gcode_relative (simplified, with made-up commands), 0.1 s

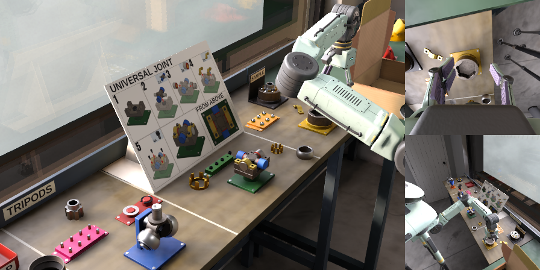R 421 -453 122, -1 0 -100, -81 58 1, 75. Base. Camera 517 1250 876, 17 -86 -49, -98 -20 0

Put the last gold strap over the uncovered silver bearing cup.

G91 G1 X16.7 Y-9.6 Z-4.6 A-0.3 B-0.5 C-3.6 S74.7
